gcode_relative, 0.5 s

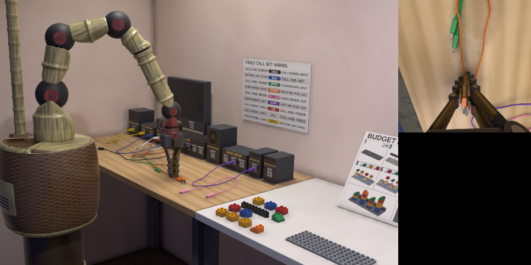R 457 -238 819, 0 -2 -100, 98 -19 1, 6. Base. Camera -850 -1828 1451, 66 72 -21, 74 -68 0

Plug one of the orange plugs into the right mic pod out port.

G91 G1 X-0.5 Y-0.3 Z-0.4 A0.0 B0.0 C0.2 S0.2
